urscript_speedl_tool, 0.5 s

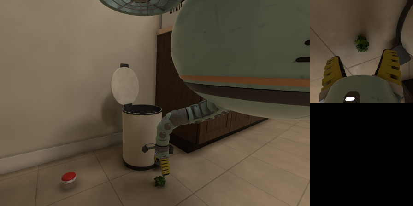R 44 455 649, 0 100 0, -33 0 94, 78. Camera 557, 1 20 98, 100 -3 0

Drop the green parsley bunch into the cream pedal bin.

speedl(in_tool([0.001, 0.010, 0.127, -0.01, 0.02, -0.16]), a=5)
rq_move(30)
